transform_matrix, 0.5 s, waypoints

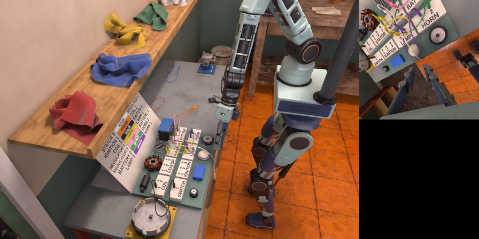R 306 319 903, 10 31 -95, -27 -91 -32, 30. Base. Camera 244 1104 1721, 21 -72 -66, -97 -25 -3
matrix: 0.956 -0.275 0.098 0.306 -0.292 -0.906 0.308 0.319 0.004 -0.323 -0.946 0.903; gripper: 0.030
base: 0.000 0.000 0.000

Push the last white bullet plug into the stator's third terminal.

matrix: 0.873 -0.216 0.437 0.273 -0.186 -0.976 -0.112 0.248 0.451 0.016 -0.892 0.791
